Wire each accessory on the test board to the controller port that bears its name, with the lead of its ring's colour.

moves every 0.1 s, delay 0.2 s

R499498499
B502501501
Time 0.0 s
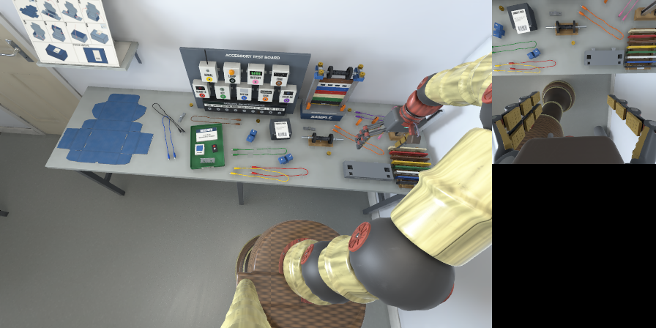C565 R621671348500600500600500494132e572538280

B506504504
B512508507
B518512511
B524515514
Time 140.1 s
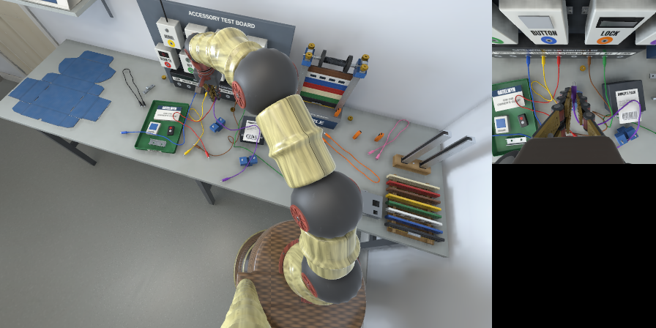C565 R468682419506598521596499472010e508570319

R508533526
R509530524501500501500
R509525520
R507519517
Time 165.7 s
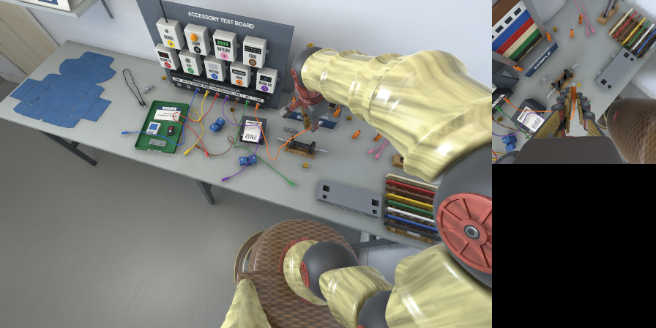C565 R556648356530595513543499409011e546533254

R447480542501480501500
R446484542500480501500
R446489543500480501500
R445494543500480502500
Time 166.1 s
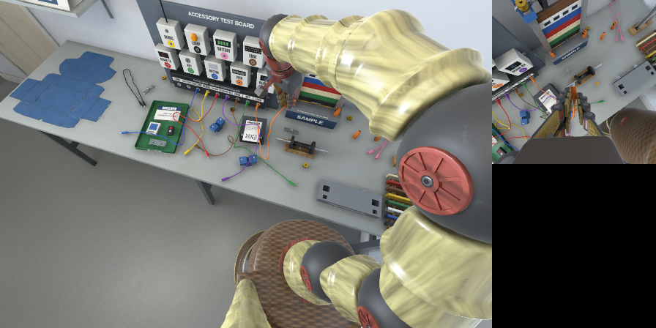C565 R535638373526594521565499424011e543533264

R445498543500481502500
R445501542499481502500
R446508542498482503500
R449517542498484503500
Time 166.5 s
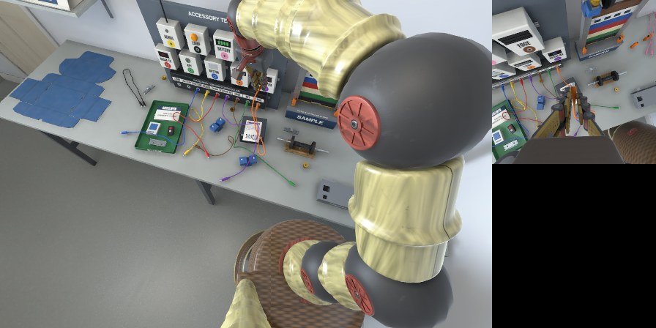C565 R513636391519595526582499443011e535537279

R456530539497488503500
R465541535496492503500
R476548531496495503500
R486549528497497503500
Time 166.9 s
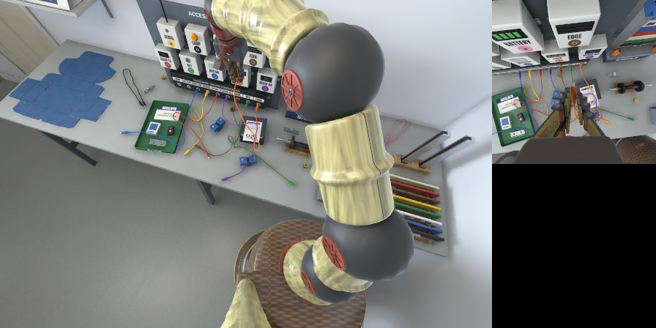C565 R492646409511597523593498462011e525546298

R495544526498499503500
R500539525
R503534524
R505531522
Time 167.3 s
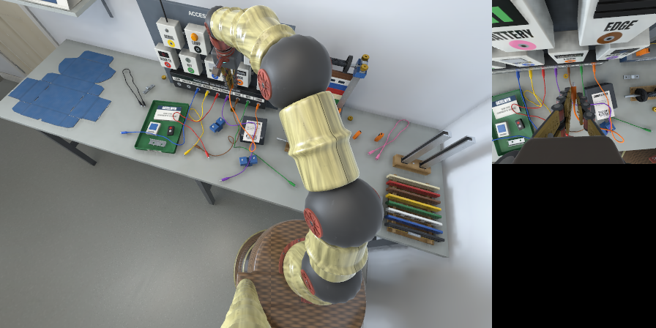C565 R487665421508598518593499464011e519560314

R505525519
R505520515
R503510508
hold
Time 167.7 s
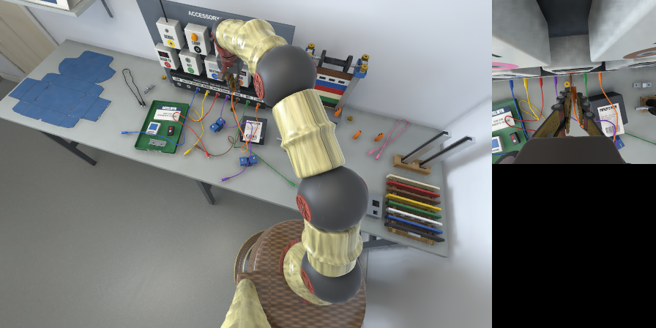C565 R489677429507598518593500464011e518570324

hold
hold
hold
hold
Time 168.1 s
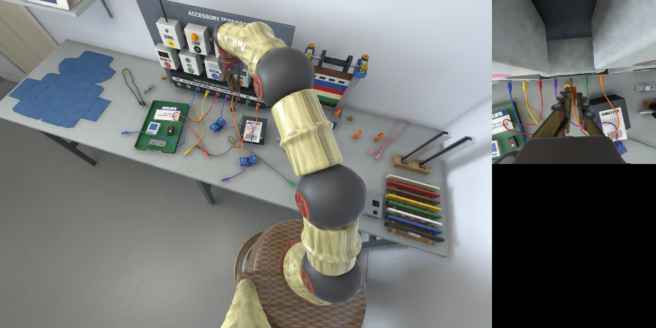C565 R489680431507598519594500465011e518573325

R502499500
hold
R502498499
hold
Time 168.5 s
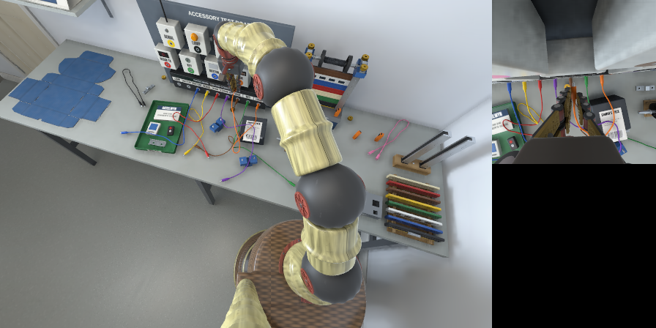C565 R490680432507598519594500465011e518573326

hold
R503497502499498500500
R505496505499496500500
R505496506
R504498504
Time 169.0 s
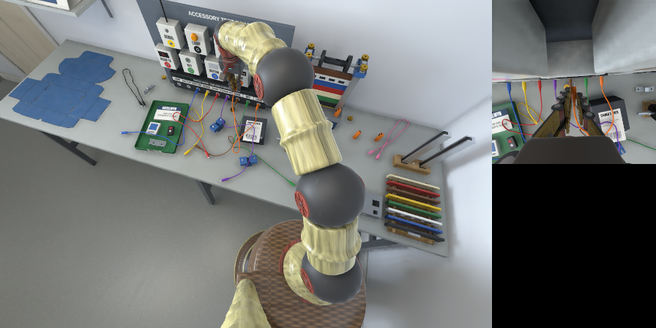C565 R490680433507598518594500466011e518573326

R503497504
R503497504
hold
R502497502
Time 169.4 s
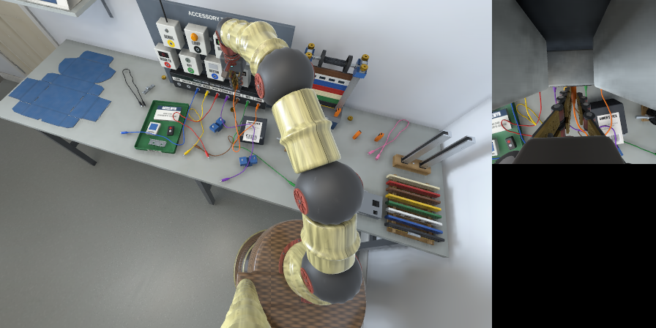C565 R491680435506598517595499468011e519575328

R502497502
hold
hold
R503497505502500500500
R504496507503500500500
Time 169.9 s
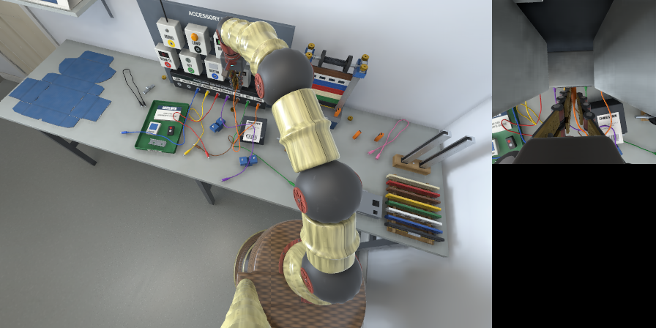C565 R491680435506598517595499468011e519576329

R504496508
R504495509
R504495510
R504495509503500500500
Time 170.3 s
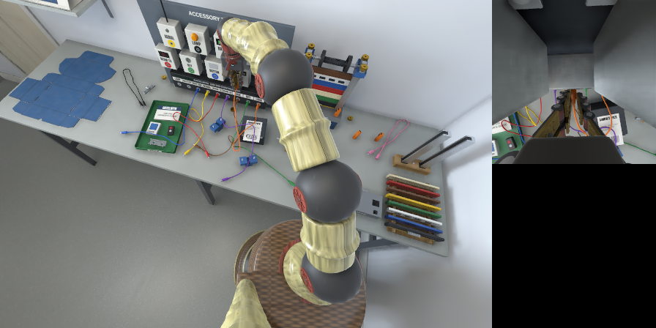C565 R492680436506598517595500468011e520576330

hold
hold
R502496502
R501498498502500500500
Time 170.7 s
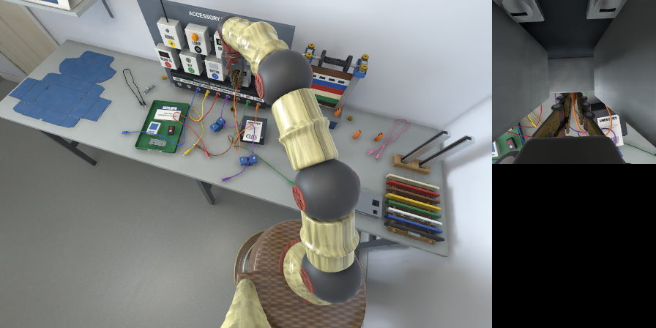C565 R492680438506598517595500468011e520577331

R501498497501500500500
hold
hold
R501498498500500500511
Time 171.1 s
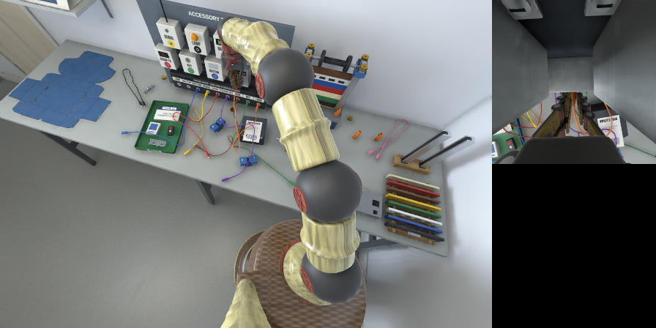C565 R492680436506598518595500468011e519576329

hold
hold
hold
hold
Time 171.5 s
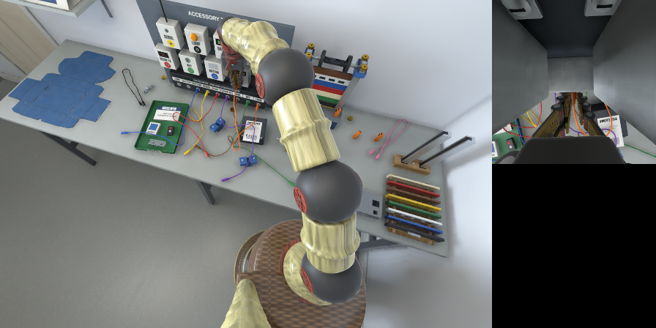C565 R492680436506598518595500469014e519576329

hold
R500494495
R498487488
R495480477500498500500
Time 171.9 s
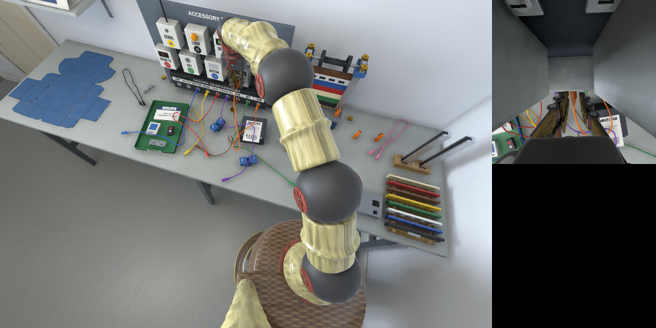C565 R492680436506598518595500469022e519576329

R492476467500494500500
R491482460500488500500
R492494459500480500500
R494505460500476500500
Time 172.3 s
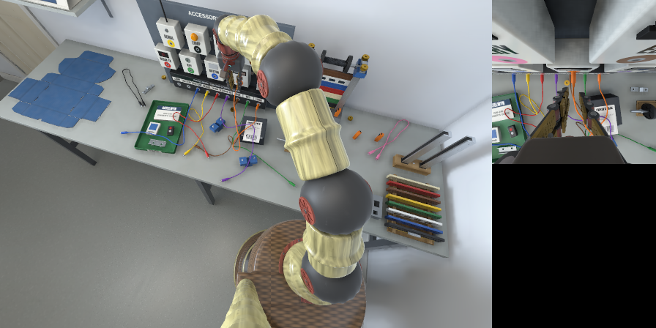C565 R489673426505598519597500474022e520568321

R495508461499474500500
R495508461499474500500
R494507461499474501500
R494506460500474501500
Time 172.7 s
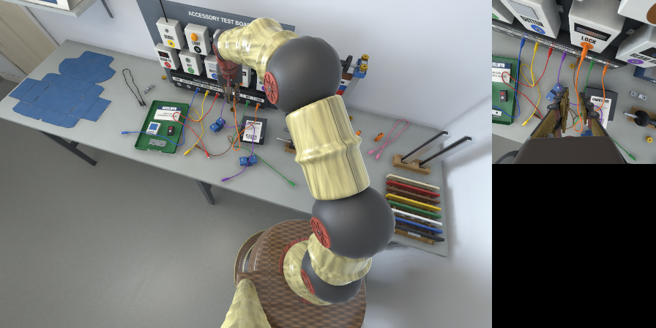C565 R486674412500598520600500504022e521558311

R495507460500474500500
R495507461499474500500
R494508461499474500500
R494507461499474500500
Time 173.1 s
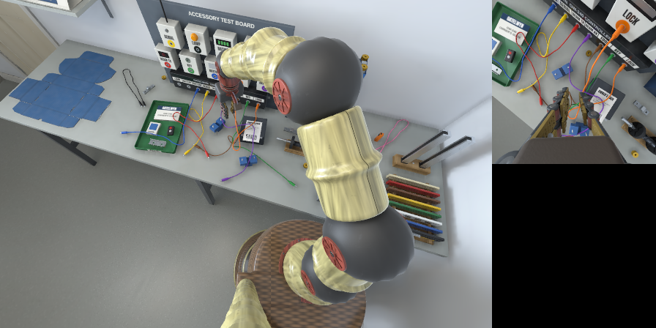C565 R483678394491598518589500545022e523552302

R495507461499474500500
R495507461500474500500
R495509461500473501500
R494510462499473501500
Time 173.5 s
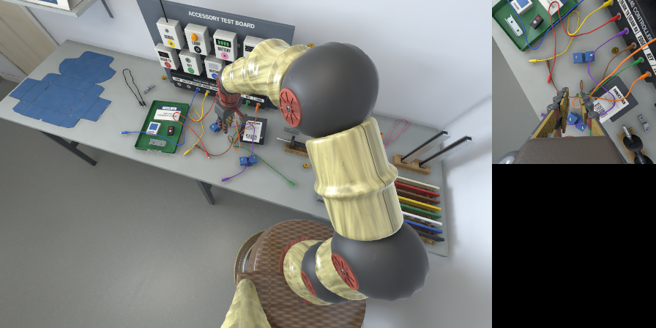C565 R480682380487598514570500571022e525549295

R495511464499474500500
R495513464500474500500
R495514464500474500500
R496515464499474500500
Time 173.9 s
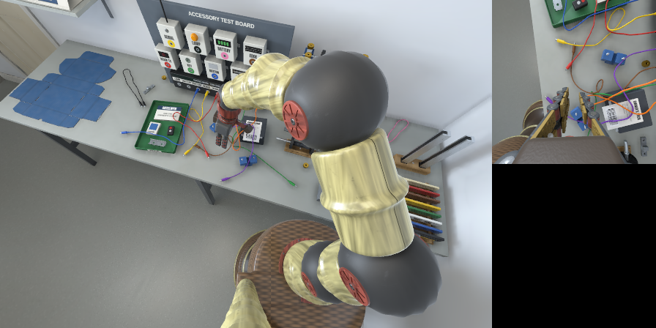C565 R477687365482598507539500592022e525548290

R496516465499474500500
R495518467500474501500
R496520468500474501500
R497520470500476500500
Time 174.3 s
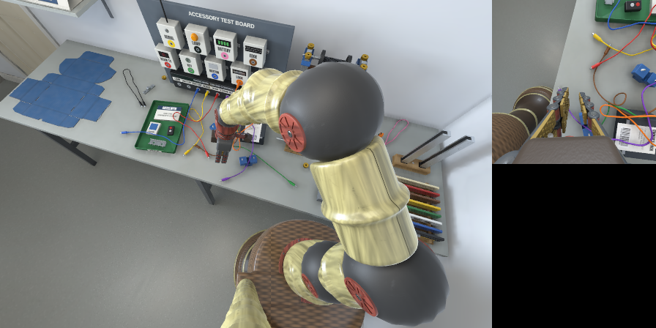C565 R475695349481598499497500600022e524549287

R497519474500478500500
R498516480500482501500
R499512485500487501500
R500507491500492500500
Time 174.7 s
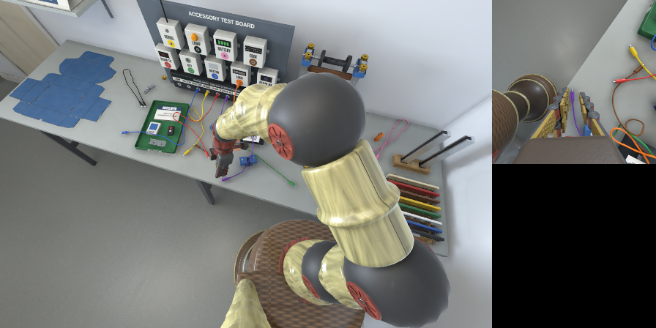C565 R473703337483598493464500593022e521553287

hold
hold
R501498499
hold
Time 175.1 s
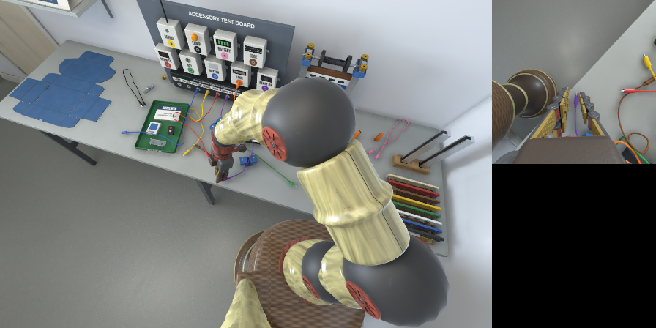C565 R472707335483598492455500589022e519555288

hold
R505504502500502500500
R509511505500505500500
R514518508500507501500
R516521510500508501500
R514522508500507500500
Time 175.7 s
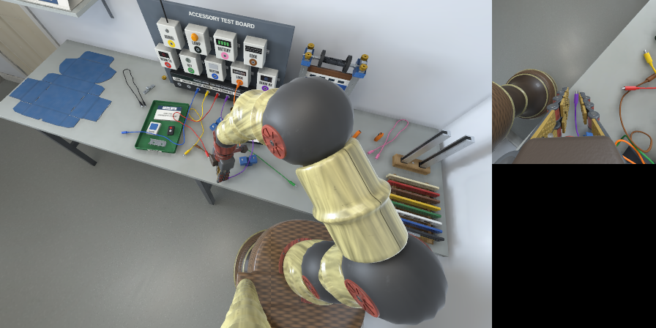C565 R474709336483598492458500591022e519556290

R509522504
R504518501501502500500
R501514499
R501507499
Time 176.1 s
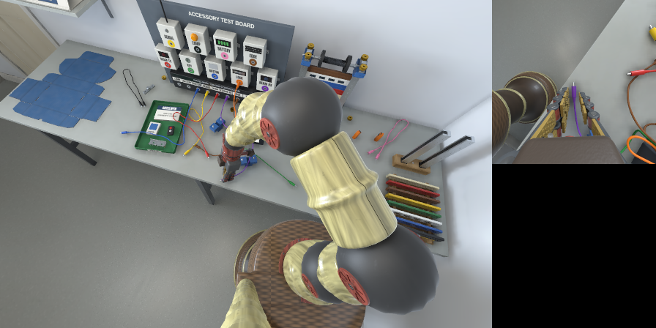C565 R479717339482598493466501594022e519562295

hold
hold
R501501499500500500478
hold
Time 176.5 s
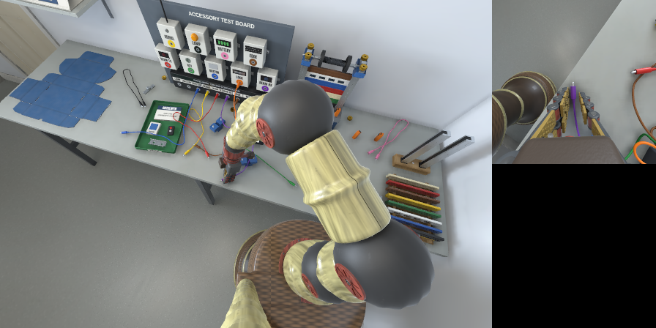C565 R479722339482598494467500594022e518564297

hold
hold
hold
hold
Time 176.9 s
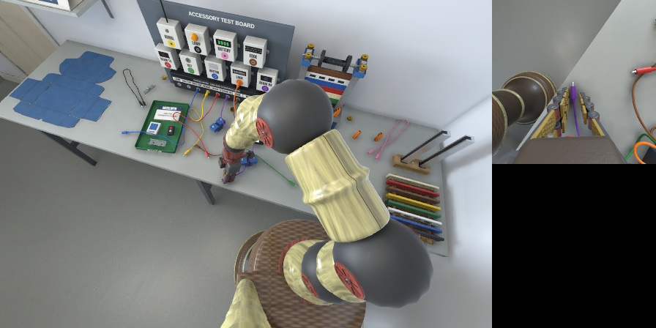C565 R479722339482598493467500594022e518564298

hold
hold
hold
hold
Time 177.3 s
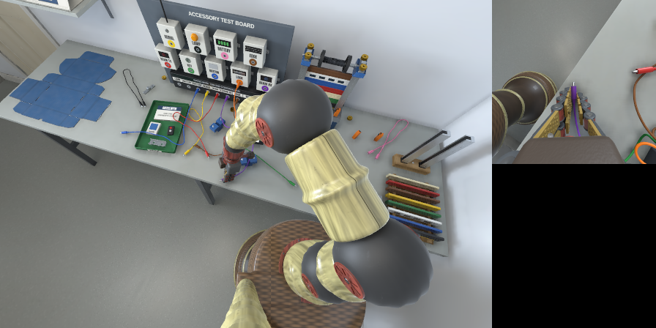C565 R479723339482598493467501594011e518564298

hold
hold
R500489500
R501476500
R504460500500503500500
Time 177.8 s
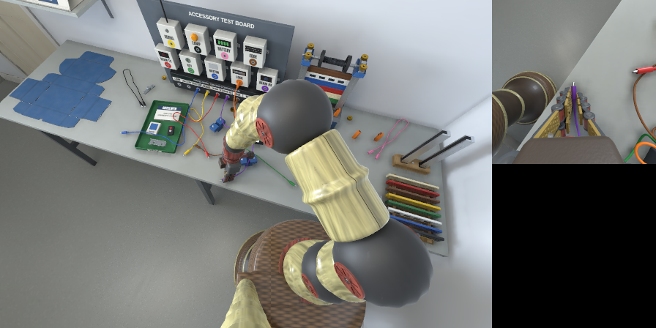C565 R479723339482598493467501594010e518564298

R508451502500507500500
R514447507500514500500
R520449512499521500500
R523455515499526500500
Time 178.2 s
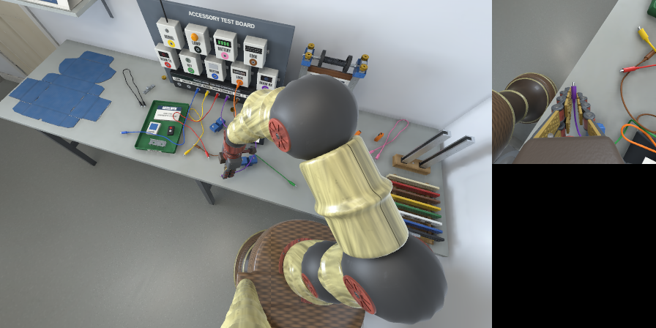C565 R481709340481598495471499596010e523555290

R524460516499527499500
R524463518499527499500
R522463519499527499500
R521464521500527499500
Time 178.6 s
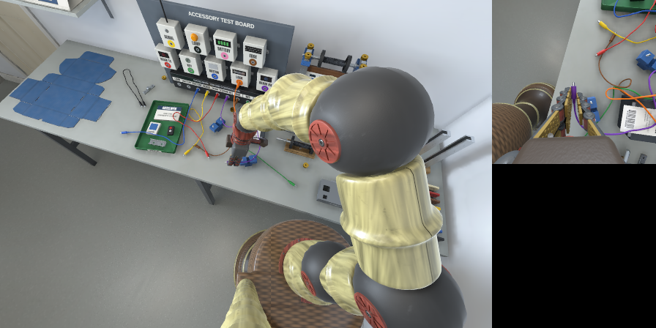C565 R489690346480598501505500600010e532545280

R520464522500527499500
R519465524500527499500
R518465525500527499500
R517466527500527499500
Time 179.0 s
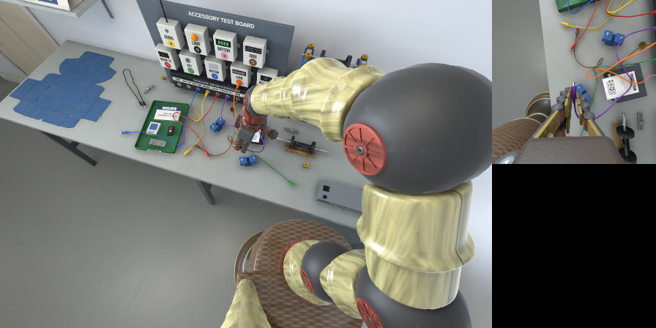C565 R497676354482598508542500591010e537539274

R516468528500527500500
R515471529500527500500
R514475530500527500500
R513481532500527499500
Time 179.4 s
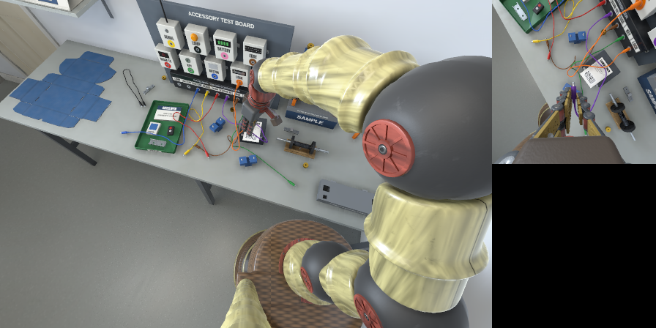C565 R504662366487598514574500568010e539536273

R512487533500527499500
R510493536501527500500
R509499537501527500500
R508507539501527500500
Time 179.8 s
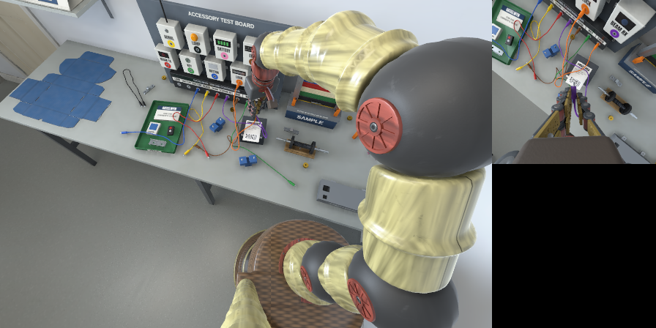C565 R510655379493598517594500535010e539537278

R507513541501526500500
R507520543501524500500
R508525543501522500500
R509528539501517500500
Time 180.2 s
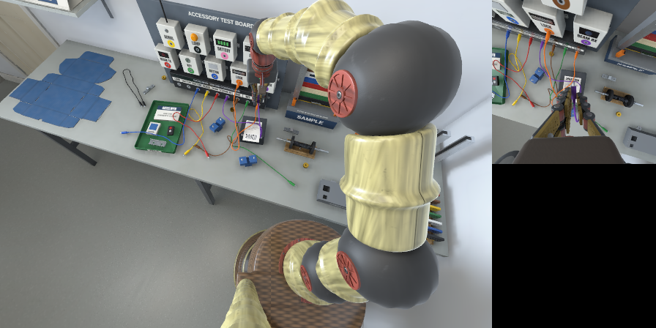C565 R513657396500598518600500497010e536542292

R509528534501511500500
R509527528501506500500
R508527523501503500500
R507523518
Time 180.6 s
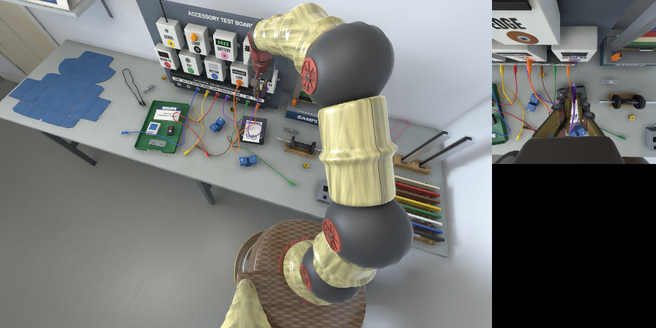C565 R516668411505598517596500473010e533553308

R506518513
R504509507
hold
hold
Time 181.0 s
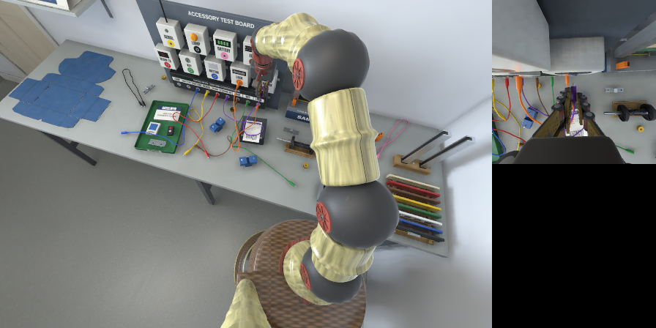C565 R519679421506598517595500469010e533560317

R500498498
hold
hold
R502497503
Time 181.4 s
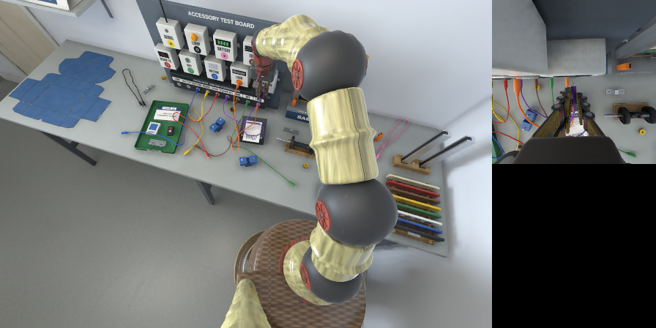C565 R519680422506598518595500469010e533561318

R504497506
R504497506
R503498505
R502497504
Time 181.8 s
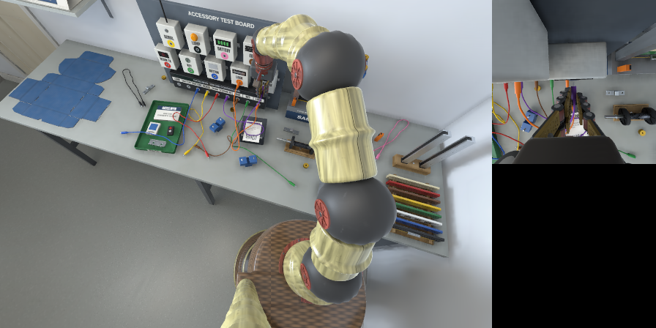C565 R519680423506598518595500469010e533562319

R502497504
hold
R502497503
hold
